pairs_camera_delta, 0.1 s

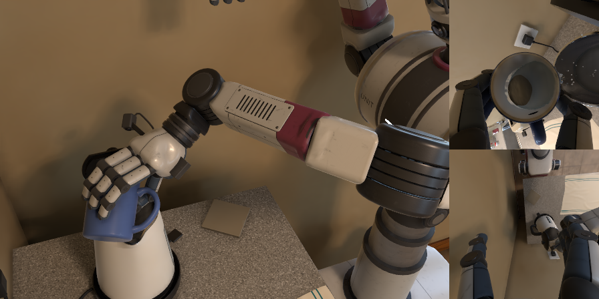R -20 -298 781, -2 76 64, 34 61 -71, 126, tips 0 -75 145, 23 74 147, 0 74 147, -23 74 147. L -177 90 716, -66 75 -5, 31 33 90, 70, tips 0 44 145, 23 -39 147, 0 -43 147, -23 -41 146. Camera 828, 2 -76 -64

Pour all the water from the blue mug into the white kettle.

R: position x=+1 y=+0 z=+0 | L: position x=+1 y=-11 z=-5 rotation rx=-7.5 ry=+0.0 rz=-0.2 grip=-15 thumb thumb_x=+0 thumb_y=-38 thumb_z=-10 index index_x=+0 index_y=+21 index_z=-3 middle middle_x=+0 middle_y=+20 middle_z=-2 ring ring_x=+0 ring_y=+21 ring_z=-3
